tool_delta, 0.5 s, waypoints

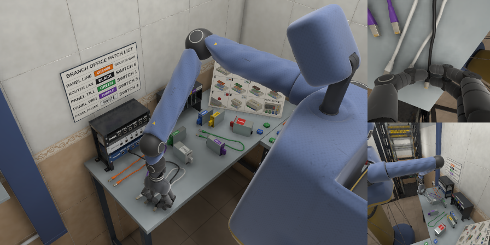R -102 1197 796, 0 100 -1, 93 0 -37, 3, tips 0 -14 159, 15 10 160, -15 12 161. Base. Camera 1205, 0 67 74, 100 -1 0

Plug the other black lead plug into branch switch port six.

R500500501499500500497t500507496i500491497m500495497 B500500500
